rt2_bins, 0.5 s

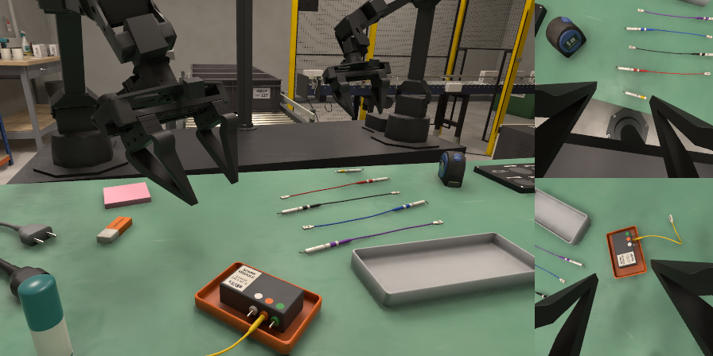R 628 -240 133, 39 35 -85, 65 -76 -1, 64. L 301 151 135, 53 4 -85, -5 -100 -8, 64. Camera 968 -283 275, -89 28 -37, 29 96 2

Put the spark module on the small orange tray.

1 128 128 128 128 128 128 9 128 128 128 128 128 128 8
